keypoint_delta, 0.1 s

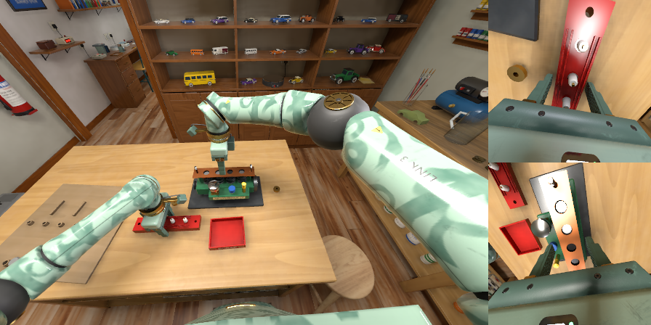R -76 423 400, 0 100 0, -4 0 100, 60. L -276 576 250, 0 100 0, 4 0 -100, 64. Base. Camera 591, 0 72 70, 100 0 0

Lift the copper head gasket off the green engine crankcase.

R501525500499500501500500501 L500500500 B500500500
